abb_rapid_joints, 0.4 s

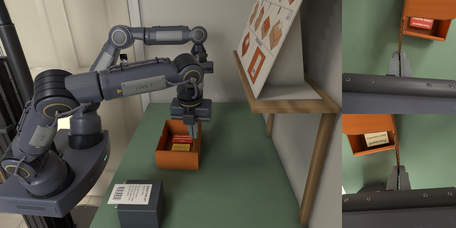R joints -3 42 23 56 -21 86 -62, 583 -107 189, 2 24 -97, 99 -11 0, 2. L joints -10 38 -18 54 5 88 -89, 583 228 188, 2 -23 -97, -100 -10 0, 2. Torso joints 403. Base. Camera 647 -762 603, -17 87 -46, 99 16 -7
T_ROB_R: MoveAbsJ [-2.9,41.9,22.7,55.6,-21.5,86.0,-62.0], vmax, fine, tool0;
T_ROB_R: g_MoveTo 2.1;
T_ROB_L: MoveAbsJ [-10.2,37.8,-18.1,54.0,4.6,87.7,-89.0], vmax, fine, tool0;
T_ROB_L: g_MoveTo 2.1;
Set_torso [403.0];
Set_base [0.0,0.0,0.0];

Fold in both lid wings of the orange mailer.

T_ROB_R: MoveAbsJ [-6.4,28.8,17.3,78.3,-21.8,66.9,-30.4], vmax, fine, tool0;
T_ROB_R: g_MoveTo 3.0;
T_ROB_L: MoveAbsJ [-20.7,24.0,-24.5,78.4,1.9,66.9,-60.7], vmax, fine, tool0;
T_ROB_L: g_MoveTo 2.9;
Set_torso [402.1];
Set_base [-0.1,0.0,0.0];
